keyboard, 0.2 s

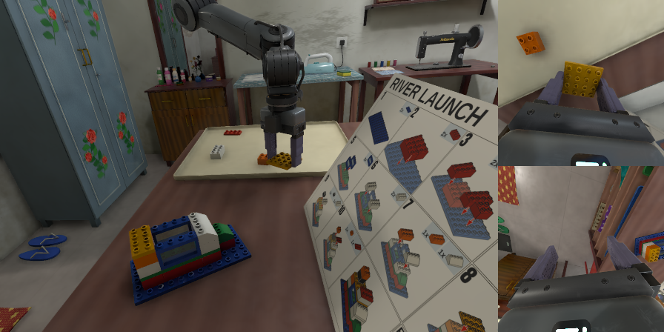R -483 139 383, 0 100 0, 94 0 35, 94. L 60 288 608, 0 100 0, 74 0 -68, 63. Base. Camera 351, -4 45 89, 100 9 0

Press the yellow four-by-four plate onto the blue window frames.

L> a29 r8 s38 e3 x11
